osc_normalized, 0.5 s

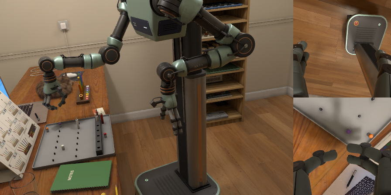R 562 -169 855, -1 1 -100, 88 47 0, 16, tips 0 -17 130, 12 16 131, -12 16 130. L 131 261 840, 0 0 -100, 0 -100 0, 126, tips 0 75 145, 12 -74 147, -12 -74 147. Base. Camera 568 1210 1429, -31 -86 -40, -92 38 -9

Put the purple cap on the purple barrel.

[0.031, 0.121, -0.056, -0.013, -0.002, 0.016, 0.75, 0.000, 0.000, 0.000, 0.000, 0.000, 0.000, 0.000, 0.000, 0.000, -0.001, 0.001, 0.000, 0.000, 0.000, 0.000, -1.00, 0.000, 0.000, 0.000, 0.000, 0.000, 0.000, 0.000, 0.000, 0.000, 0.000, 0.000, 0.000]
